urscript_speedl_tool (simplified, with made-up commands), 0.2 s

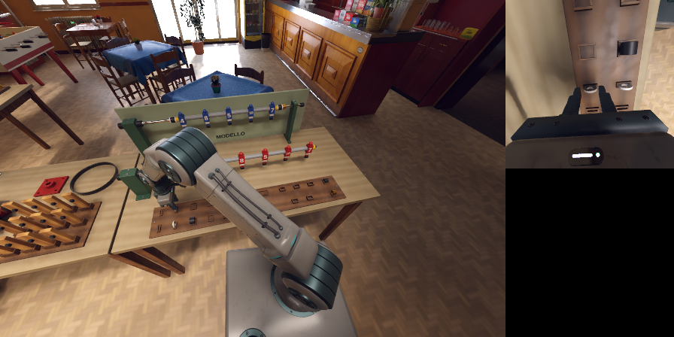R -360 701 383, 1 100 0, 21 0 -98, 33. Base. Camera 765, 0 76 65, 100 0 0

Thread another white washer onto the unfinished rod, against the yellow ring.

speedl(in_tool([-0.030, 0.004, 0.007, 0.00, 0.00, 0.00]), a=5)
rq_move(178)
set_base([0.000, 0.000, 0.00])
